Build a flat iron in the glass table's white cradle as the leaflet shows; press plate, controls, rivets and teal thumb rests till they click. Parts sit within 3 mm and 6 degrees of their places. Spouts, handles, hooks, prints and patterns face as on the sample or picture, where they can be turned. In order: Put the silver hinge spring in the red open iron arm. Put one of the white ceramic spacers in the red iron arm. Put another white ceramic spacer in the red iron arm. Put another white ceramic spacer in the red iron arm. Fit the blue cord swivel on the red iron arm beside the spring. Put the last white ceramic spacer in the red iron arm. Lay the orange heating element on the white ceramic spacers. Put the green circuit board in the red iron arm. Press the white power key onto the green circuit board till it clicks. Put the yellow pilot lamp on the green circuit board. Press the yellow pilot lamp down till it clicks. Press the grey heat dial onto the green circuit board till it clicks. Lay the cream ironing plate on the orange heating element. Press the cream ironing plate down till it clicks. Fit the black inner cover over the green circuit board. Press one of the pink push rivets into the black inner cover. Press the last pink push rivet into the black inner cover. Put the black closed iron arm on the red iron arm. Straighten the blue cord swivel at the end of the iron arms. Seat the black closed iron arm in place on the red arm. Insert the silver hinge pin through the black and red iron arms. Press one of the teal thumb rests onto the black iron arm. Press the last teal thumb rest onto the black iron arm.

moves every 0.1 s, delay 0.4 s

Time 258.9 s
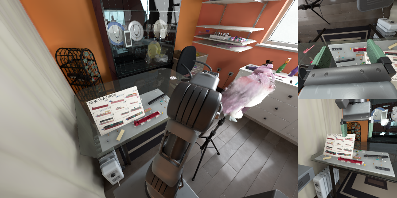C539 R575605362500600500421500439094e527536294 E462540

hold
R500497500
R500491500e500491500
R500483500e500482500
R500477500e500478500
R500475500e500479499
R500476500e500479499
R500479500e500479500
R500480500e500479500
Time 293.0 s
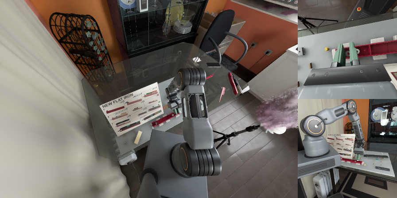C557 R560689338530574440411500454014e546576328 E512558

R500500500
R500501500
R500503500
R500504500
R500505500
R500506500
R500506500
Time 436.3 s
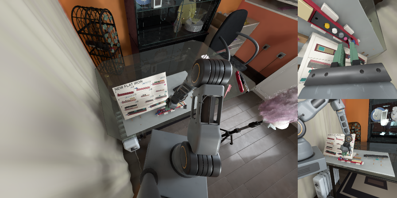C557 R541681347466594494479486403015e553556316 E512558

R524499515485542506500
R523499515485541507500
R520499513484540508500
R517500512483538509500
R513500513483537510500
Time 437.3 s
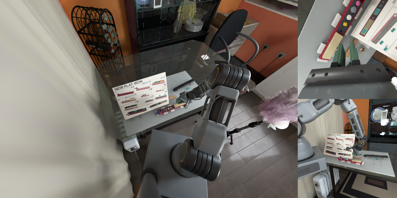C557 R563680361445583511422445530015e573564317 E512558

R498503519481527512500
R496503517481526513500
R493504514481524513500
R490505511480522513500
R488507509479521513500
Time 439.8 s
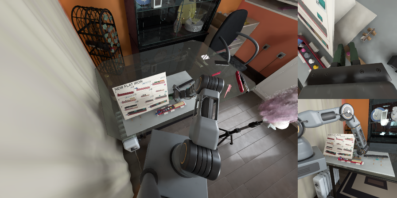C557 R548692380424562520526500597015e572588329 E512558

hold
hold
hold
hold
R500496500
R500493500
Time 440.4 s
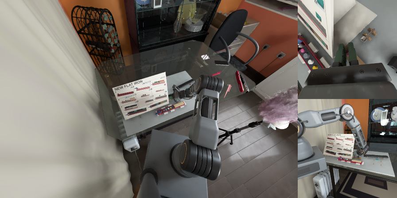C557 R548692380424562520526500597009e572589329 E512558

R502491499
R505491498500499500500
R511491496500494500500
R516490493500488500500
R515490483500484500500
R510491473499483500500
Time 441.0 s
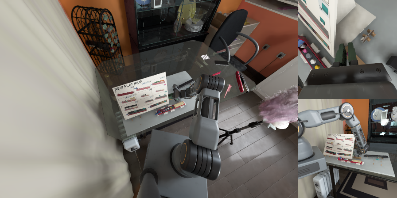C557 R548690380424562520526500597009e572586328 E512558

R506494465500482500500
R502498462500481500500
R498503464500481500500
R497508471499481500500
R496510481499482500500
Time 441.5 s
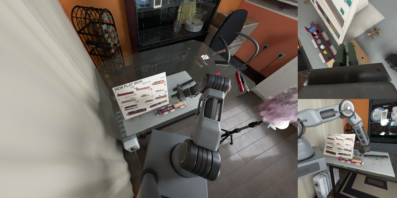C557 R554684373421562503504500600009e575584326 E512558

R497509489500484500500
R498505496500491500500
R499502499
hold
hold
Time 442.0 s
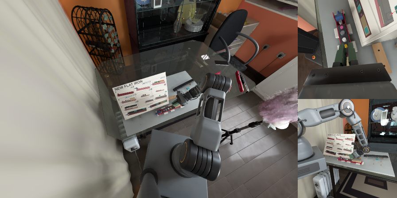C557 R554687356425562476470500595009e575584327 E512558

R500502500
R500504500
R500505500
R500505500
R500504500
R500504500
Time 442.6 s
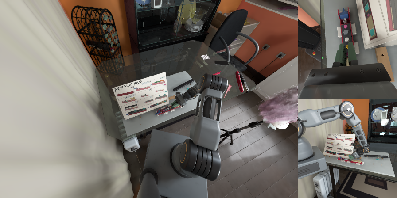C557 R553688355427562470462500593009e574586328 E512558

hold
hold
R499504499
R499506499
R498509499
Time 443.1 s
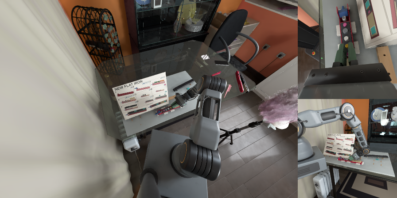C557 R553690355427562470463500593009e574588328 E512558

R498510499
R498511499
hold
R499507499
R499504499
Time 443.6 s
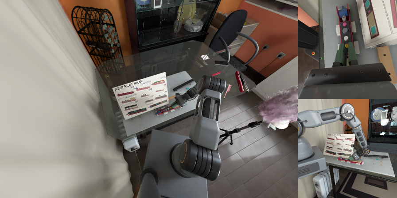C557 R553691356427561471463500593009e574589329 E512558

R499502499
R500500499
hold
hold
R500498500
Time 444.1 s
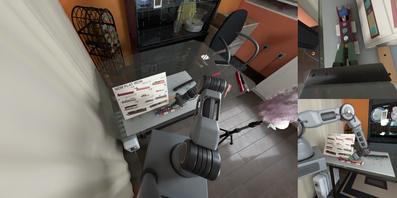C557 R553691355427561471463500593009e574588328 E512558

R500497500
hold
hold
hold
R500501500
R500503500
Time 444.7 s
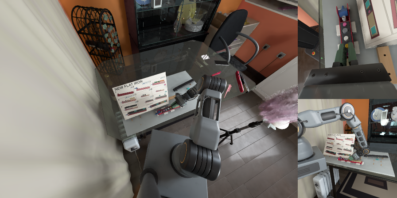C557 R553690355427562470463500593009e574588328 E512558

hold
R500501500
hold
hold
R500501500500500500510
R500501500500500500506
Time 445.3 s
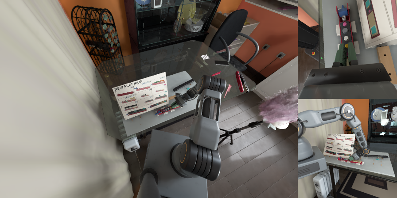C557 R553691355427562470463500593009e574588328 E512558

hold
hold
hold
hold
hold
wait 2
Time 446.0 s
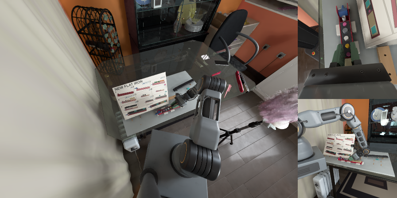C557 R553691355427561470463500593015e574588328 E512558

R500494500
R501488502501500499500
R508482510503499494500
R517480521505498488540
R528480535508497482540
R534484545510496477540
R533488554512495474540
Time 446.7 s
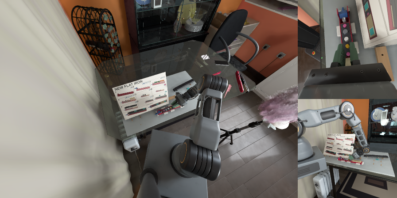C557 R554688356428563471462500593015e574586328 E512558

R527492560514495473500
R517498563514495473500
R508504562513496475500
R503507556512497478500
R501509545510497483500
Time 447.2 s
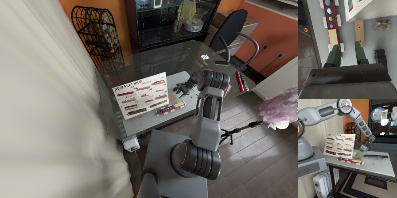C557 R569679379460590481456500590043e570579326 E512558

R500512526506498490500
R500514510503499496500
R500510501
hold
hold
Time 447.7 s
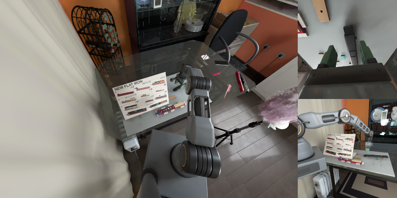C557 R573681407498600499449500586060e561592332 E512558

hold
R502504501500500500488
R504509502
R506516503
R506520504
R504519502
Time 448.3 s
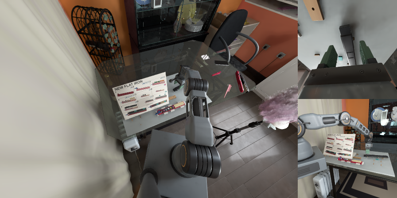C557 R573684408500600501449499586060e560596333 E512558

R502514501
R501511500
R500509500
R500505500
hold
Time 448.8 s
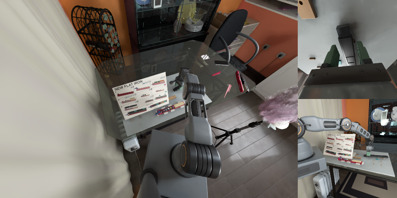C557 R575692409500600500449500586048e561607333 E512558

R500500500
R500500500500500500460
R500500500500500500460
R500500500500500500460
hold
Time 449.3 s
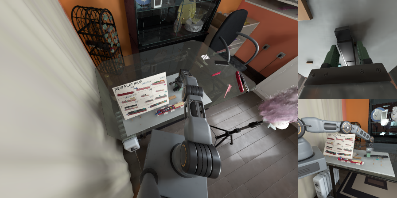C557 R575696409500600501449499586048e562611333 E512558

hold
R500500500500500500461
hold
hold
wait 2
R500494500
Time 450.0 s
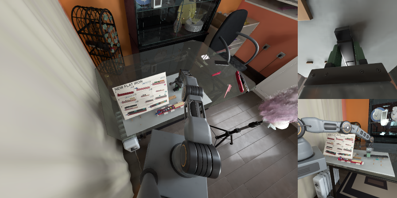C557 R575696410500600500449500586035e561611333 E512558

R500486500
R500473499
R500464494
R500463482500501500500
R500468469500502500500
R498470459499503499500
R496470453499503499500
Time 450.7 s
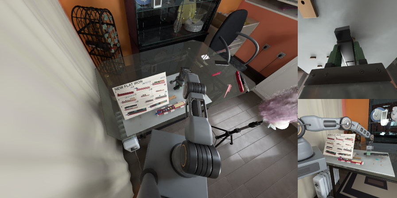C557 R575688409500600501449499586035e562605333 E512558

R489474448500503500500
R479484446500503500500
R468495448499503500500
R460506454499503500500
R456514459499503500500
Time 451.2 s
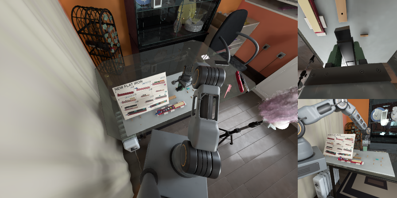C557 R574671389500600501453499588035e561572325 E512558

R453517460499503500500
R454517462500503500500
R455517463500503500500
R462519468500502500500
R475522479500501500500
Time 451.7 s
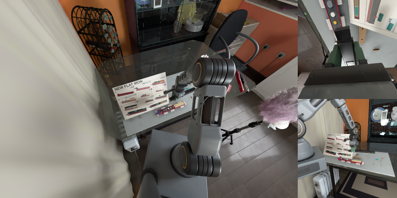C557 R555672364500600500458500591035e553554314 E512558

R487522489
R495518497
R499512500
hold
hold
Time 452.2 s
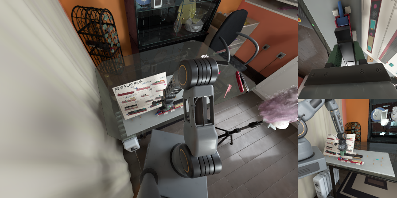C557 R536683348501600500462500592035e540554314 E512558

hold
R501501500
R501503501
R501503501
R501503500
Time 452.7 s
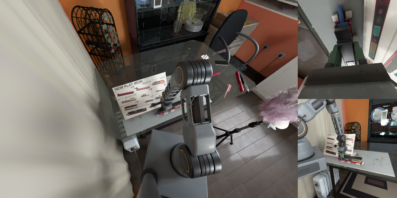C557 R535687348500600500462500592035e539558317 E512558

R500503500
R500502500
hold
hold
R500501500
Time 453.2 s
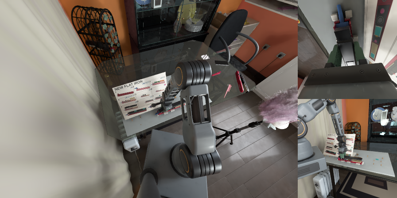C557 R535689348500600500462500592035e539559318 E512558

R500503500
R500504500
R500504500
R499504499
R500504499
R501505500
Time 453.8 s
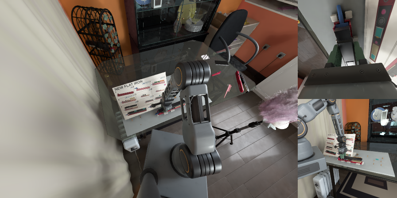C557 R535690348500600500462500592035e539560319 E512558

R501506500
hold
hold
hold
R501502500
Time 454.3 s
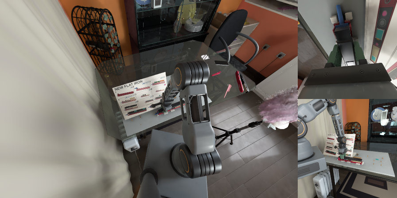C557 R535691348499600500462500592035e539561319 E512558

R500500500
R500500500
R500500499
R500501499
R500503500
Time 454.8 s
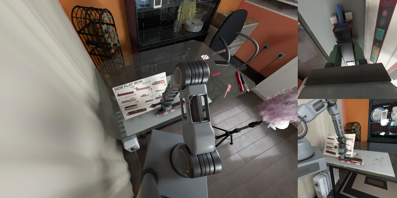C557 R535691348499600500462500592035e539561319 E512558

R500504500
R500505500
hold
R500505500
hold
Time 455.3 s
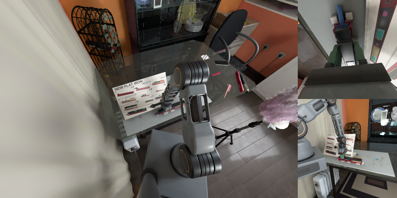C557 R535691348500600500462500592035e538561319 E512558

hold
R500502500
R500500500
R500499500
R500498500
R500498500
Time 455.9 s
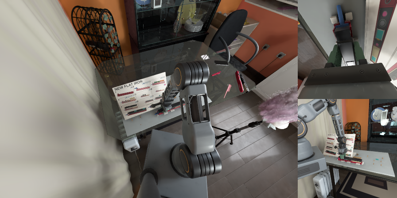C557 R535691348499600500462500592035e539561320 E512558

hold
hold
R501500500
R502500500
R502501500
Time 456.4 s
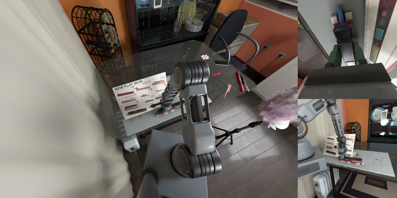C557 R535690348501600500462500592035e538561319 E512558

R501502500
R500503500
R500503500
hold
R501503500
hold
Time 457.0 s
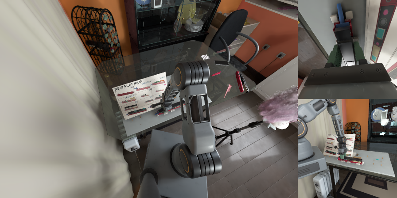C557 R535691348500600500462500592035e539561319 E512558

hold
R501501500
R500498500
R500498499
hold
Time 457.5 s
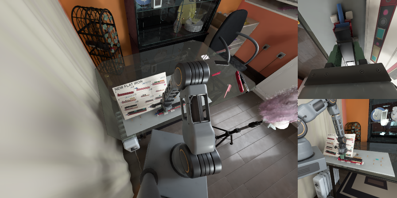C557 R535691348499600500462500592035e539561319 E512558

R500501500
R500502500
R500502500
R500503500
hold
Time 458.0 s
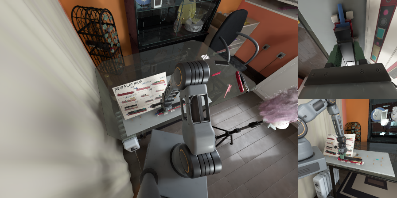C557 R535690347500600500462500592035e539561319 E512558

hold
R500498500
R501494501
R501490501
R502488499
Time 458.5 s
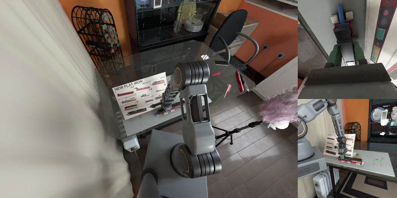C557 R535691348500600500462500592035e539561319 E512558

R508491491
R514496485
R510498489
R503499496
hold
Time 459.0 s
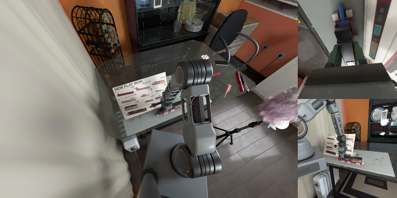C557 R536687347500600500462500592035e539558317 E512558

hold
hold
hold
R494500508
R488501514
R489503512
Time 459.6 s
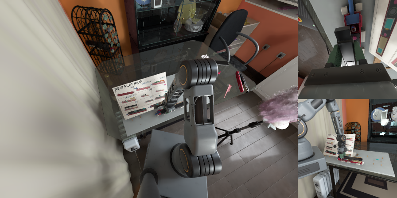C557 R539686343500600500462500592035e541556316 E512558

R495505505
R499504501
R500504500
R500503500
R500502500
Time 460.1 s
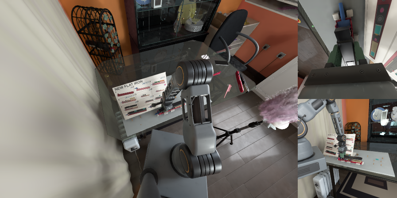C557 R536687348501600500462500592035e539558317 E512558

R500501500
hold
hold
R500501499
R500502499
